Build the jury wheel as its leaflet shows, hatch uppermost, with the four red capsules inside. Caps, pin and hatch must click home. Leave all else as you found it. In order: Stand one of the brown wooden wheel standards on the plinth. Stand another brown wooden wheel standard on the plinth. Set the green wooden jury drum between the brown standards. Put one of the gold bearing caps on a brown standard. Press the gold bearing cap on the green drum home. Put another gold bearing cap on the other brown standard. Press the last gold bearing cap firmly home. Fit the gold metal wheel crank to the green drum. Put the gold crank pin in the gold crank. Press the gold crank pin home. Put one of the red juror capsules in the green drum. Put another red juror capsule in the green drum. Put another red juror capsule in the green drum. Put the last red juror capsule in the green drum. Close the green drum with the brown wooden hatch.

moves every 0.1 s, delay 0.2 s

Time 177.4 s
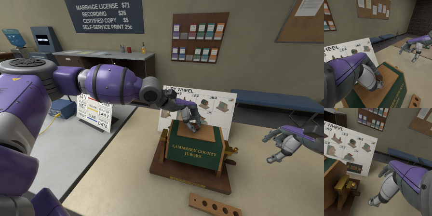C535 R590581307477597513549499587048t515504625i515591625m506544574r490541566e603574217 L532574327543581459428503431008t516471624i516442625m507455563r490457556e420525319 E530535

L500515500
hold
hold
hold
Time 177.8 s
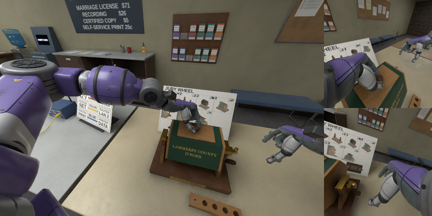C535 R590581307477597513549499587048t515504625i515591625m506544574r490541566e603574217 L532575327543580459428503431008t517473624i517444625m507455563r490457556e420526319 E530535

L501501502500500500500
hold
hold
L500502499
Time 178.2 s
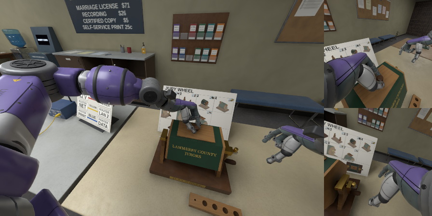C535 R589581307477597513549500587048t515504625i515591625m506544574r490541566e603574216 L532574327543580459428504431008t517472624i517443625m507455563r490457556e420526319 E530535

hold
hold
hold
L500500500
hold
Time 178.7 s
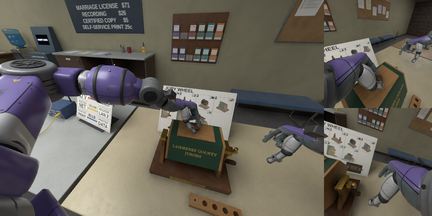C535 R589581307477597513549500587048t515504625i515591625m506544574r490541566e603574216 L532574327543580459428503431008t516472624i517443626m507455563r490457556e420526319 E530535

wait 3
Lt501493499i501507498
Lt500501500i500501500
Li500499500
Lt500501500i500498500
Lt500501500i500498500
Lt500502500i500497500
Lt500508500i499489500m500501504r500501504
Lt499515499i499484499r500502506
Lt499518499i499480499m500501508r500503507
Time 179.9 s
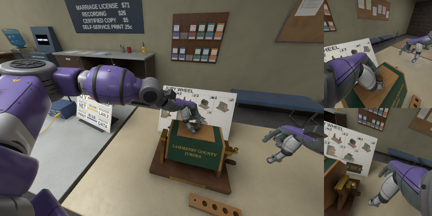C535 R589581307477597513549500587048t515504625i515591625m506544574r490541566e603574216 L532574327543580459428503431012t516475625i516440626m507455563r490457556e420526319 E530535

Lt499517499i499478499m499501507r500501505
Lt500512500i500485500m499500506r500501504
Li500492500m500500504r500500503
Lt500501500m500500502
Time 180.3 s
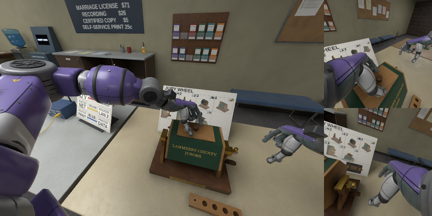C535 R589581307477597513549500587048t515504625i515591625m506544574r490541566e603574216 L532574327543580459428503431040t515492624i515419625m507457570r490460563e420526319 E530535

Lt500498500
Lt500497500
hold
L500503500499500501500
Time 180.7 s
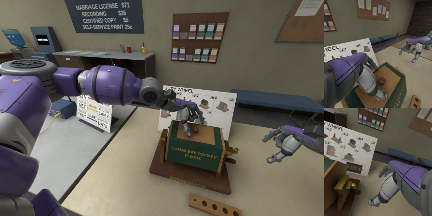C535 R589581307477597513549500587048t515504625i515591625m506544574r490541566e603574216 L532574327543580459428503431049t515497624i515411625m506457574r490460566e420526319 E530535

L499509500499499504500
L498503501499499504500
L496489502
L491476501
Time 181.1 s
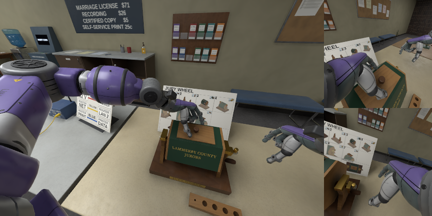C535 R589581307477597513549500587048t515504625i515591625m506544574r490541566e603574217 L532575327541581458428501430048t516496624i516410625m506457574r490460566e420526319 E530535

L483469497
L473470490
L463473483
L463479482
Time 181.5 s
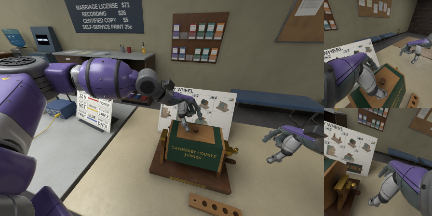C535 R589581307477597513549500587048t515504625i515591625m506544574r490541566e603574216 L527567327541581458428500430047t515496624i515411625m506457574r490460566e416524317 E530535

L470484485
L482490491
L493496496
hold
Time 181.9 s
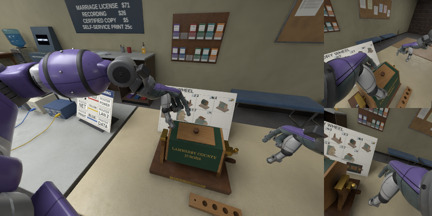C535 R589581307477597513549500587048t515504625i515591625m506544574r490541566e603574216 L513558320541581459429500430047t515496624i515411625m506457574r490460566e402526307 E530535

hold
hold
hold
hold
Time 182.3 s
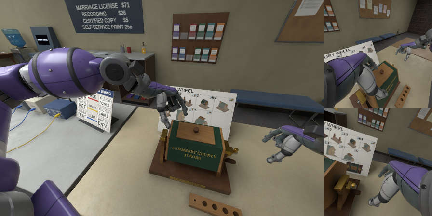C535 R589581307477597513549500587048t515504625i515591625m506544574r490541566e603574216 L511556319540581458428500430047t515496624i515411625m506457574r490460566e401526306 E530535

hold
hold
hold
hold
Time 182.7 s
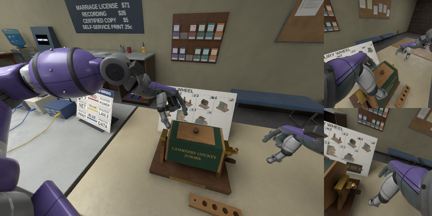C535 R589581307477597513549500587048t515504625i515591625m506544574r490541566e603574216 L511557319540581458428500430047t515496624i515411625m506457574r490460566e401526306 E530535

hold
hold
hold
hold
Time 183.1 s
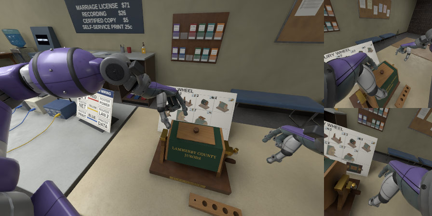C535 R589581307477597513549500587048t515504625i515591625m506544574r490541566e603574216 L511557319540581458428500430047t515496624i515411625m506457574r490460566e401526306 E530535

hold
hold
hold
hold
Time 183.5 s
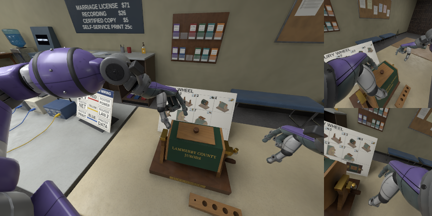C535 R589581307477597513549500587048t515504625i515591625m506544574r490541566e603574216 L511557319540581458428500430047t515496624i515411625m506457574r490460566e401526306 E530535

done
